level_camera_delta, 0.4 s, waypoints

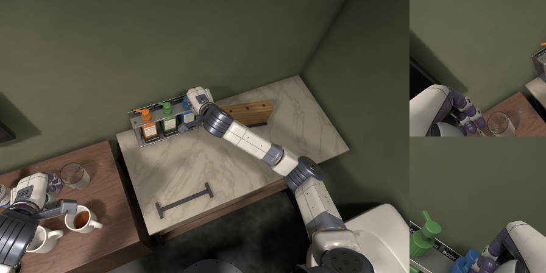R 18 859 543, -14 93 33, -36 -36 86, 0, tips 21 44 80, 17 48 125, 6 43 74, -10 40 66, -22 39 60. L -308 707 172, 7 99 11, 39 7 -92, 24, tips 15 -27 124, 21 -66 126, 4 -66 125, -13 -67 121, -28 -69 110. Camera 1055, 7 90 44, 100 -8 0

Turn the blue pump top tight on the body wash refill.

R499477500500500500500t500500500i499501500m500500500r500499501l500500500 L500500500500500500499t500500500i500500500l500500500
